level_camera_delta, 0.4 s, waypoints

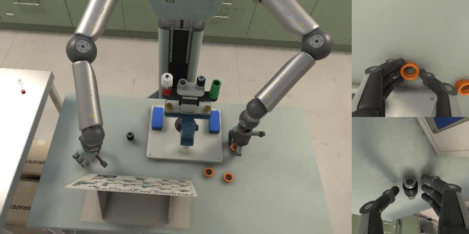R -312 1156 546, -26 94 22, -64 0 -76, 48, tips 0 -34 145, 23 31 146, 0 32 146, -23 32 147. L 320 1160 596, -1 100 0, -4 0 -100, 36, tips 0 26 145, 23 -21 146, 0 -27 147, -23 -21 146. Base. Camera 1182, 4 84 54, 100 -5 0

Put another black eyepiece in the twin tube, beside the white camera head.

R501501500500500500495t500503500i500497500m500497500r500496500 L500500500500500500486t500495499i500500500m500507499r500499500 B500500500
